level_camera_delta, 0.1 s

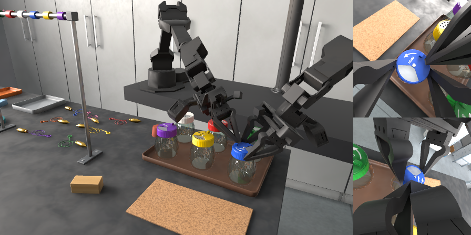R 137 265 515, 42 65 -63, -15 -63 -76, 0. L 160 283 494, -59 81 0, 0 0 100, 51. Camera 363, 1 39 92, 100 -2 0

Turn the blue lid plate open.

R495501490486478521500 L500500500500500500490
